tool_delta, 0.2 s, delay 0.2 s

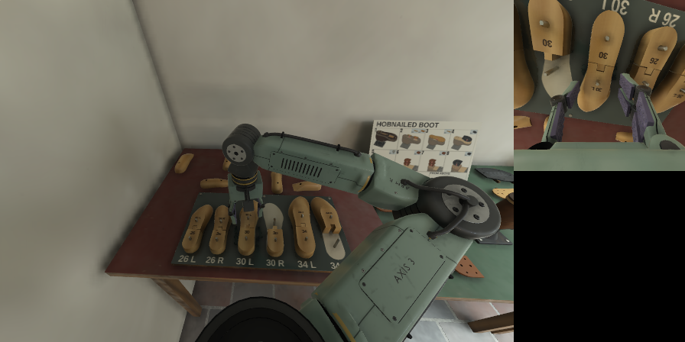R -30 445 318, 0 100 0, -99 0 -15, 66. Base. Camera 1351, 0 65 76, 100 0 0

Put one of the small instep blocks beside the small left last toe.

R429540472500500441500 B500500500
